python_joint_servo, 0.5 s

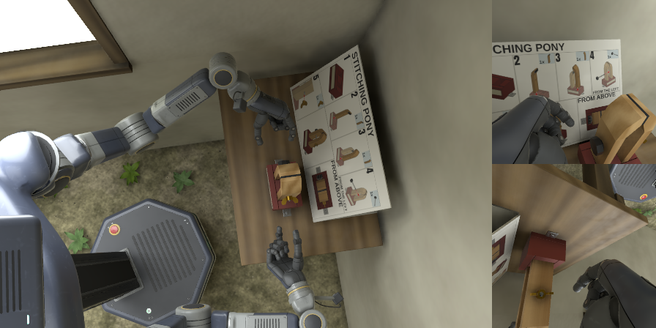R joints 14 26 10 73 66 -111 121, 509 -133 971, 37 91 20, -37 34 -86, 40, tips 15 9 124, 15 84 125, 6 43 74, -10 41 66, -21 39 59. L joints 17 43 -14 75 54 -85 3, 586 99 1017, -20 -61 -76, -95 31 0, 44, tips 15 -6 124, 14 -87 125, 6 -43 74, -10 -40 66, -21 -39 59. Torso joints 628. Base. Camera 402 -115 2169, 7 16 -98, 90 -43 0
right.servo_j([0.251, 0.453, 0.171, 1.276, 1.159, -1.938, 2.117])
right.gripper.move(0.040)
right.move_thumb(0.015, 0.009, 0.124)
right.move_index(0.015, 0.084, 0.125)
right.move_middle(0.006, 0.043, 0.074)
right.move_ring(-0.010, 0.041, 0.066)
right.move_little(-0.021, 0.039, 0.059)
left.servo_j([0.293, 0.746, -0.248, 1.308, 0.950, -1.487, 0.058])
left.gripper.move(0.044)
left.move_thumb(0.015, -0.006, 0.124)
left.move_index(0.014, -0.087, 0.125)
left.move_middle(0.006, -0.043, 0.074)
left.move_ring(-0.010, -0.040, 0.066)
left.move_little(-0.021, -0.039, 0.059)
torso.move(0.628)
base.move(0.000, 0.000, 0.000)

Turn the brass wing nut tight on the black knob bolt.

finish()
